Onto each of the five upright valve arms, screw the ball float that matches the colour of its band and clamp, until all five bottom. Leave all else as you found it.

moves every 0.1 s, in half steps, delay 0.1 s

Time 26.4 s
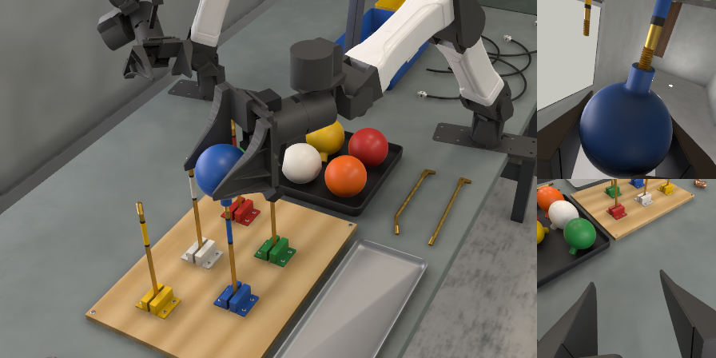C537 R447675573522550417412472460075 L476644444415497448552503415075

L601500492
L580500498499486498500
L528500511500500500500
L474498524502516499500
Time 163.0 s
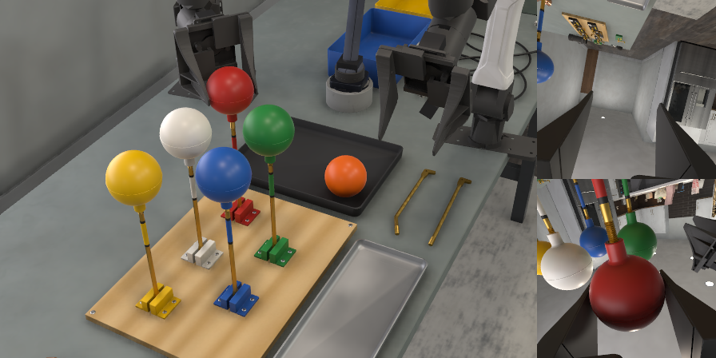C537 R485639500538492408593500538075 L544643458451539422586505449075

R513500522500492500500
R515500566502482499500
R507506593503480501500
R498504575503490501500
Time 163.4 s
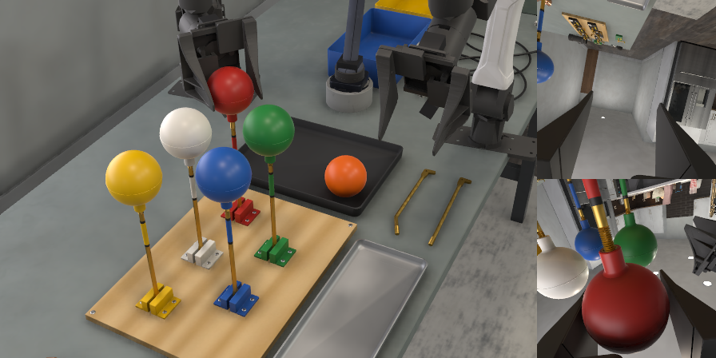C537 R487638499540491409591500541075 L544643458451539422586505449075

R490504534500502500500
R485500474498512501500
R478498430496520502500
R487496412
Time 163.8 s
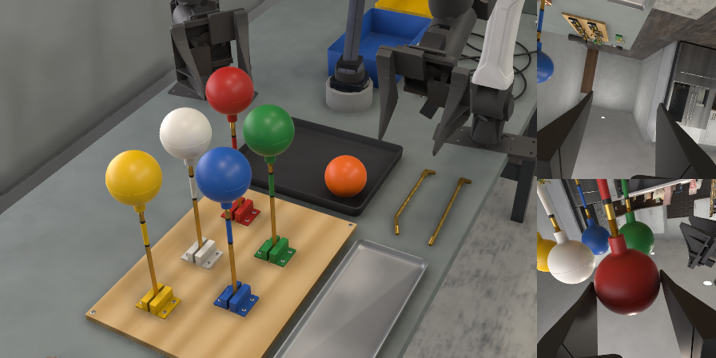C537 R484639506539492408592501539075 L544643458451539422586505449075

R495496420498514501500
R504498469500504500500
R514500520502492499500
R517502565502484499500
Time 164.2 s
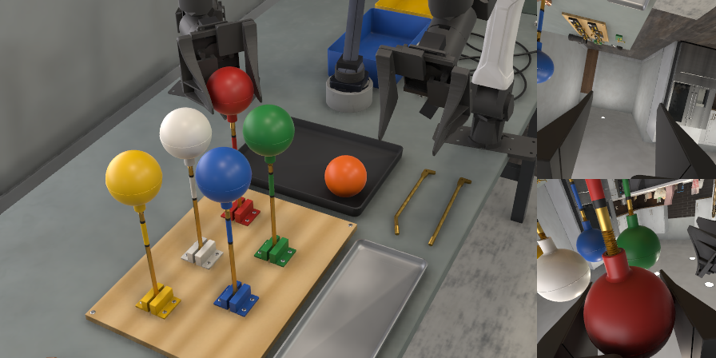C537 R486639496538492408592500539075 L544643458451539422586505449075

R512506595502482499500
R498504577503490501500
R491502536501500502500
R487500475498510501500
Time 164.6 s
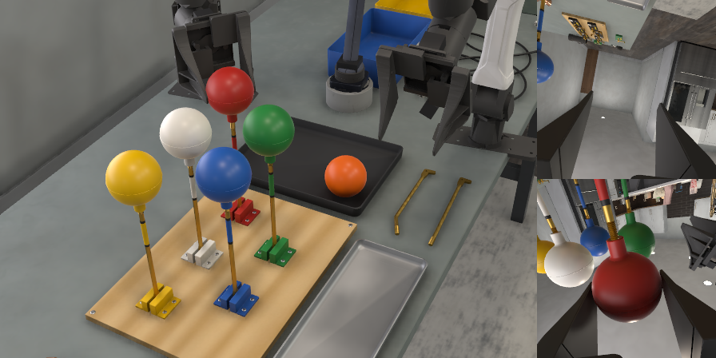C537 R485639505540492409592500540075 L544643458451539422586505449075

R482500433496518502500
R490498413498518501500
R498496420498512501500
R507496470500500500500
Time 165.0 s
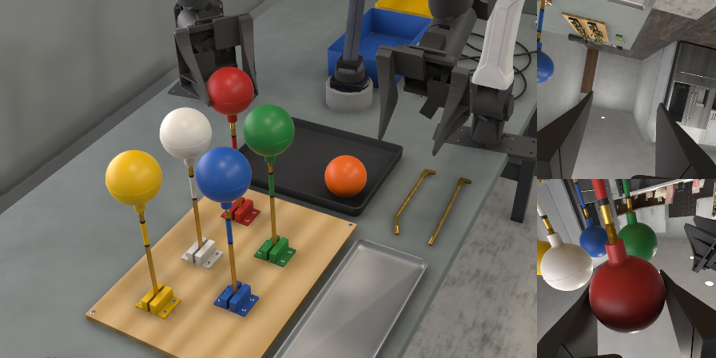C537 R485639499537492408593500537075 L544643458451539422586505449075

R513498522500490500500
R514498564502482499500
R505504589502482499500
R495502574502490499500
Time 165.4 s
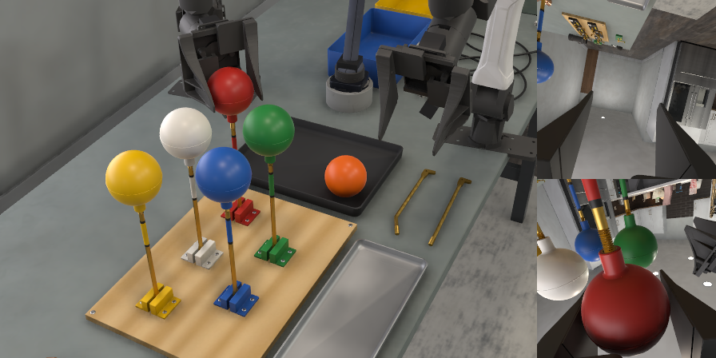C537 R487639499540492409591500540075 L544643458451539422586505449075

R486502534500502500500
R481498476498512501500
R476498434498520501500
R485498413498520501500
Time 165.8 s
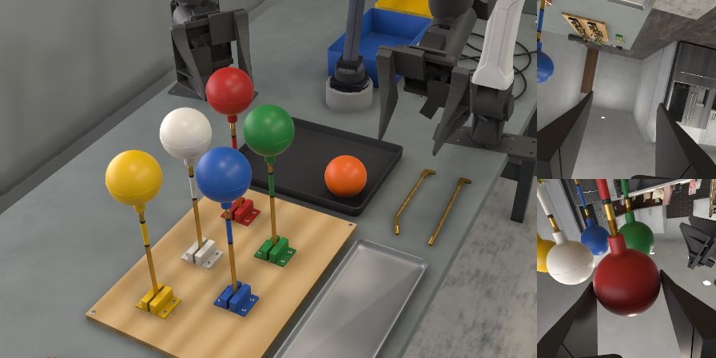C537 R484639505540492408592501540075 L544643458451539422586505449075

R496496421498514501500
R503496471500504500500
R512498523500492500500
R512500568502484499500
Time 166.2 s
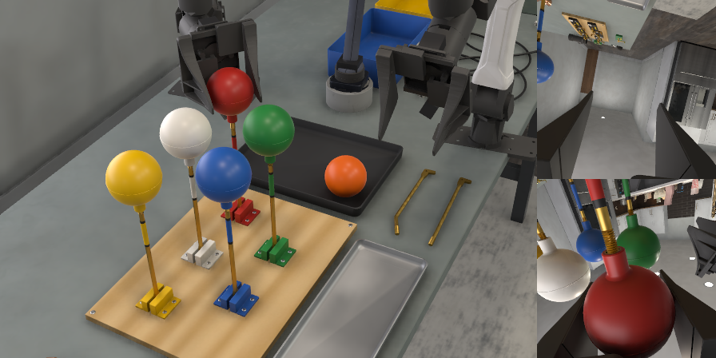C537 R486639496539492408592500539075 L544643458451539422586505449075

R506504596502482499500
R494504577502490499500
R487502531500502500500
R482498473498512501500
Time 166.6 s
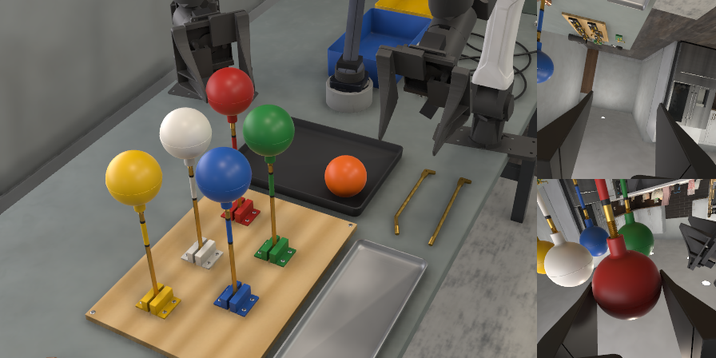C537 R484639506541492409591501541075 L544643458451539422586505449075

R477496431498522501500
R486494411
R497492419498514501500
R506494468498504501500
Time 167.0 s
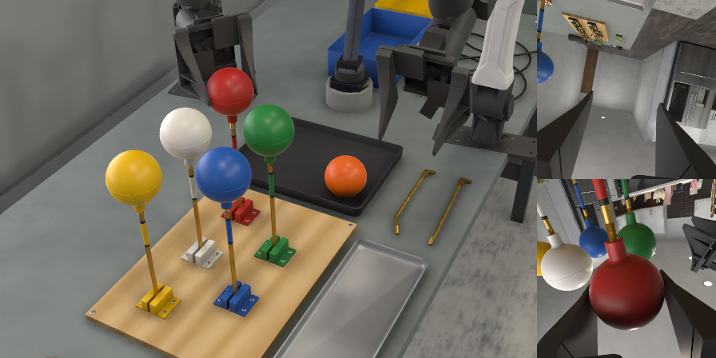C537 R485639500538492408592500538075 L544643458451539422586505449075

R515494521500492500500
R517496565500484500500
R509500594502482499500
R498500575500490500500
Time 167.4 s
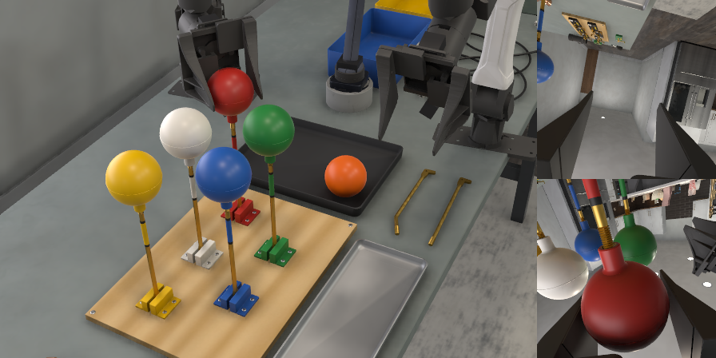C537 R487639499541492409591500541075 L544643458451539422586505449075

R490500534500500500500
R487498475498510501500
R481496436496520502500
R491496415
